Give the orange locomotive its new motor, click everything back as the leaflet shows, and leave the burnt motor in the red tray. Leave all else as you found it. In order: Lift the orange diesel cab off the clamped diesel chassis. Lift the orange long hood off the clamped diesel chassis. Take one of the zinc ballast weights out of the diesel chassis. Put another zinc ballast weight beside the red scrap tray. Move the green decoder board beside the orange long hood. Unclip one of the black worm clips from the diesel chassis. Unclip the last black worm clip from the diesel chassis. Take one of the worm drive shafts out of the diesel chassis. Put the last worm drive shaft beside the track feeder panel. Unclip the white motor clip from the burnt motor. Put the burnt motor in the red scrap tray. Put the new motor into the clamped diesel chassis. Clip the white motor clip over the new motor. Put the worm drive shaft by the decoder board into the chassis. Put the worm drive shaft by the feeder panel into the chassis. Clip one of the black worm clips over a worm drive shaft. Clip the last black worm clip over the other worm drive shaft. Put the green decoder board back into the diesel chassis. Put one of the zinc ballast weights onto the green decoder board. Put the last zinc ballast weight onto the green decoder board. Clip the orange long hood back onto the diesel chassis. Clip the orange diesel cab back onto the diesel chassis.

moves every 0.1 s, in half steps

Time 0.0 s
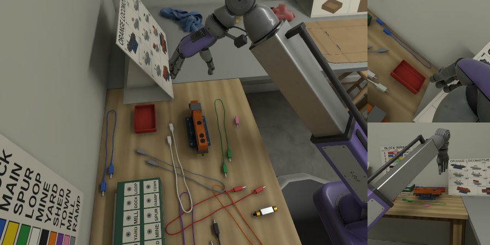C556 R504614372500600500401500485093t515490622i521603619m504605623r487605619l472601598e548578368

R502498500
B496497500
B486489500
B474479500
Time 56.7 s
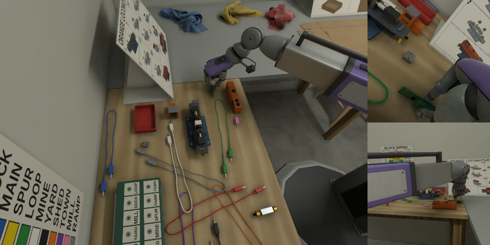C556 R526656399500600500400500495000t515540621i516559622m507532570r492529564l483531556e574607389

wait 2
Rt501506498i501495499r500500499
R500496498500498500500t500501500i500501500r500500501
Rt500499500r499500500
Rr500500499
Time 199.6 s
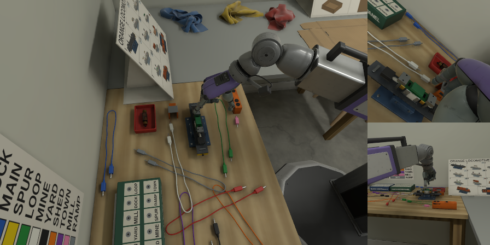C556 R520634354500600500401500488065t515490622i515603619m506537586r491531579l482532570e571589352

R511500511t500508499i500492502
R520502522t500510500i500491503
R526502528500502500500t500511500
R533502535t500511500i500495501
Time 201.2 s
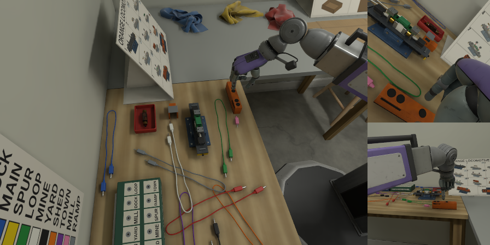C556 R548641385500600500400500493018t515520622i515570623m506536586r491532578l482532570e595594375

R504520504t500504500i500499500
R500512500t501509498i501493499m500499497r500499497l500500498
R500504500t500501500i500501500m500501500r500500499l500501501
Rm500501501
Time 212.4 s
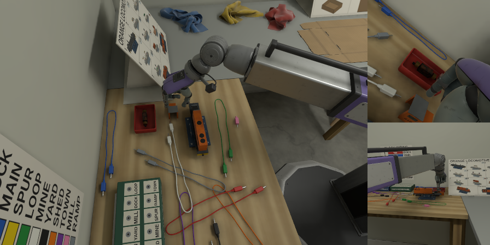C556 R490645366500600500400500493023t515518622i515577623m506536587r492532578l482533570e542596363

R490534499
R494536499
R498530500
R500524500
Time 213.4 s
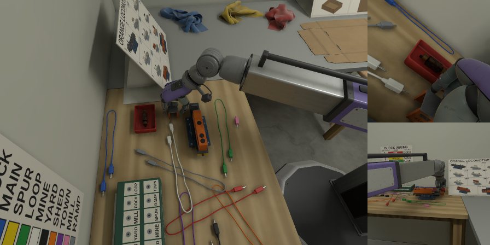C556 R489653366500600500400500494022t515520622i515578623m506536587r492532578l482533570e540604363

Ri500500499
Rt500504500i500498500
Rt500504500i500495500
hold
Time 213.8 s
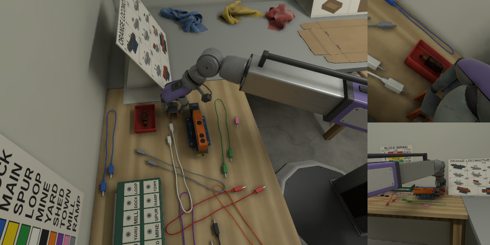C556 R489653366500600500400500494016t515525622i515574623m506536587r492532578l482533570e540604363

Rt500504500
Rt500504500i500497500
Rt500501499i500501500
Rt501514495i502486498m500499498r500499497l501499499
Rt503527489i504471493m500498496r500499496l501499496
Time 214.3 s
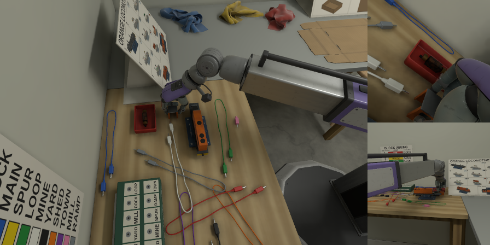C556 R489653366500600500400500494011t516528621i516572623m506536586r492531577l482532569e540604363

Rt504535483i505462487m500498496r500499496
R502488502i505463487m500498496r500499496l502499496
R502468502t504535483i504463487m500498496r500499496l502500496
R504448500t505535483m500498496r500499496l501500496
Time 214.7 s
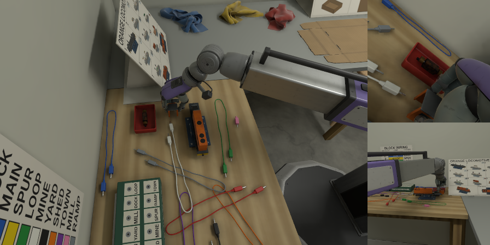C556 R489649366500600500400500494009t515529621i516571623m506533581r492530573l484531564e540602363

R508434497m500499496r500499496l501499496
R526428494i504463486m500499496r500499496l500499496
R549428492m500499496r500499496l500500496
R567434488500498500500m501499496r500499496
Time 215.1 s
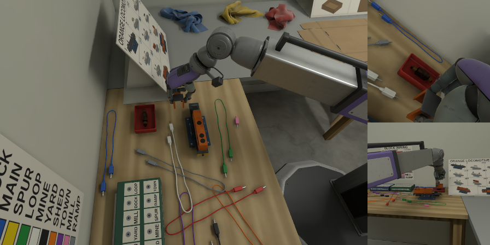C556 R496635365500600500400500494008t515528622i517570623m506532576r492529568l483531559e545590362

R573434486m501499496r500499496
R565458487
R549500490500498498500t506535482m500500497r500500497l501500499
R530528494
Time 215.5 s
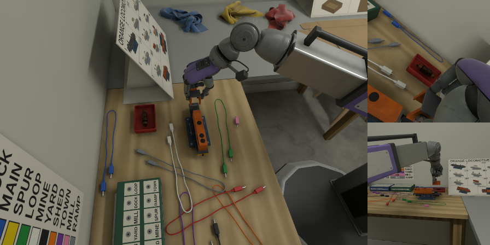C556 R507629363500600500400500493008t515528622i517570623m507531573r492528566l483531557e558584359

R512536497
R504526500m500501498r499501498
hold
hold
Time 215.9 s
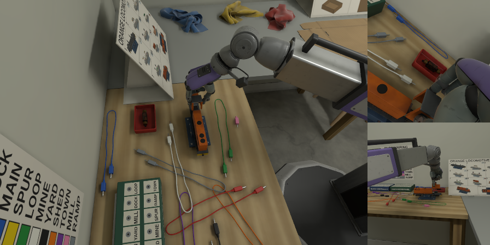C556 R509635362500600500400500492008t516528621i517571623m507532570r492529565l483531556e559589359

R500498500
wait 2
R502500502500502500500
R502500502500504500500
R502502502500504500500
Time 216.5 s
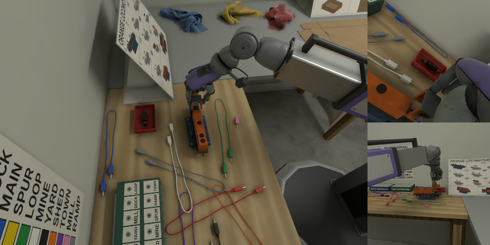C556 R509635363500600500400500494008t516528621i517571623m507532570r492529565l483531556e559589359

R502506500t506535483r500500498l500500501
R502516500
R500526500
R500532500
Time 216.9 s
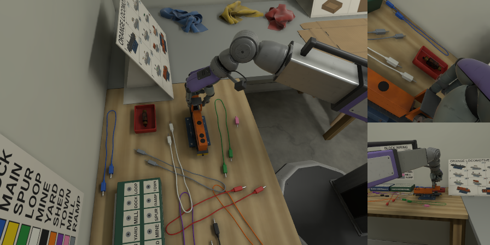C556 R509637363500600500400500495008t516528622i517570623m507532570r492529564l483531556e559592359

R500532500
R502526500
R502520500
R502516500
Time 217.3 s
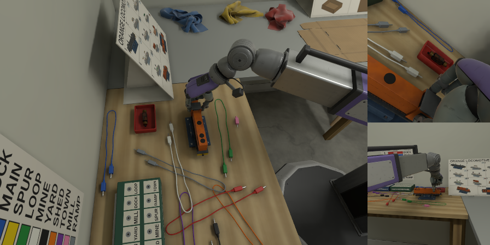C556 R509644363501600500400501495008t516528622i517570623m507532570r492529564l483531556e559597359

R502516500
R502520500
R500524500
R500524500t504535482
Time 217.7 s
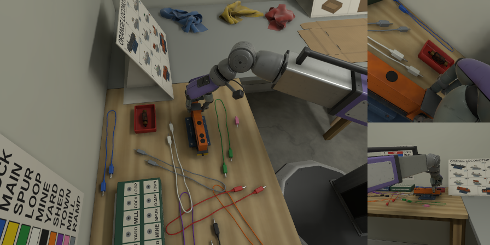C556 R509645363499600500400499495008t516528621i517570623m507532570r492529564l483531556e559598359

hold
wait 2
R500512500500500498500t502519494i502481496r500500499
R500502500t500500501i500501500r499500500l500501500
R500502500t500499500r499500500l499500500
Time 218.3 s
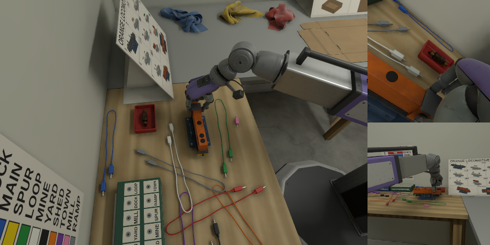C556 R509645362499600500400499495009t516527621i517571623m507532570r492529564l483531556e560598359

Rr500500499l500499500
Rt500500499i500501500r501500500l501500500
Rl501500500
R500498502t500496500i500505500m500500501r500500501l501500501
R500494502t500487500i499509500m500501508r499501505l500500506
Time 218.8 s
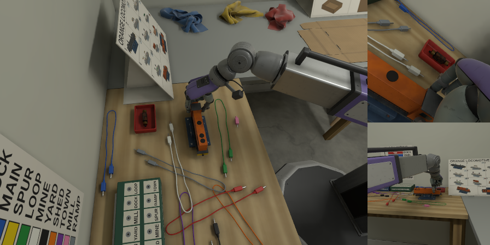C556 R509646363500600500400500495013t516525621i517574623m507532570r492528564l483531556e559598359

R500472500t500483501i499512500m499501511r499501505l500501510
R504446500t500485501i499513499m499502511l500500507
R514422501t499490500i499511498m499503509r500502507l500500506
R528410504500496500500m500503506r500502507l500500505
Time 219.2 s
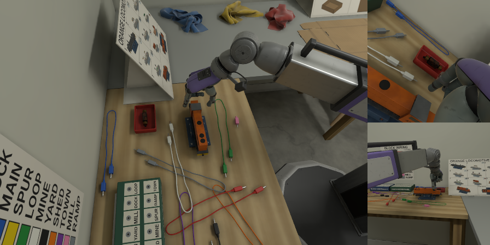C556 R510636363500600500400500495039t515508622i516590622m506534582r492530572l482531564e560590359

R549414506500492500500i500502500m500502504r500500505
R565426509500490500500t500499500i500499500r499501503
R561446507i500498500l500502503
R545464504498494498500i500498500
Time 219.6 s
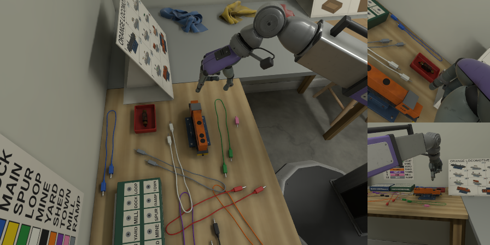C556 R521620364499600501401499490043t515505622i515591622m506536586r491531578l482531568e570577361

R522482502l500501502
R506494501500498500500
Rl500500501
hold
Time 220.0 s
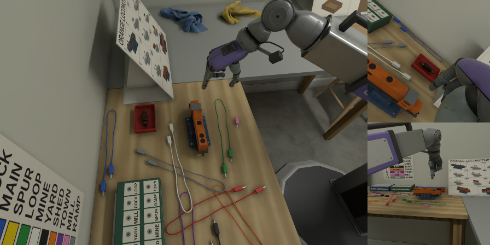C556 R523618364500600500401500488043t515505622i515590622m506536586r491532579l482532570e573575361

R502498500
hold
hold
hold
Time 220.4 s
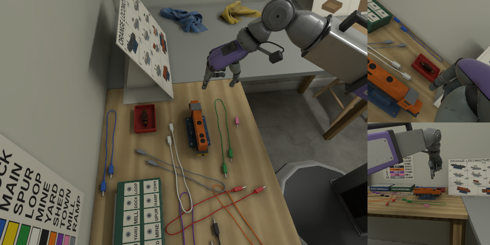C556 R523618364500600500401500488043t515505622i515590622m506536586r491532579l482532570e573575361

hold
hold
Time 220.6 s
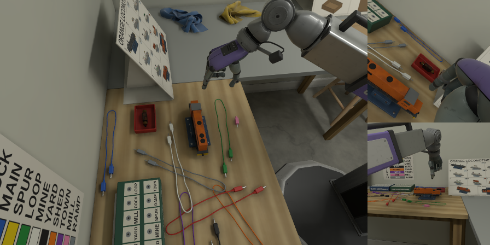C556 R523618364500600500401500488043t515505622i515590622m506536586r491532579l482532570e573575361

hold
hold
hold
hold
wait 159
done
